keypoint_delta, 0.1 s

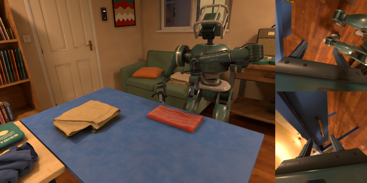R 146 585 1166, -9 34 -94, 23 92 31, 59. L 362 461 1094, 4 100 5, 60 -7 80, 84. Base. Camera 1311, -2 37 93, 100 6 0

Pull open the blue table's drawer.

R492526500512475499500473483 L500500500 B500500500
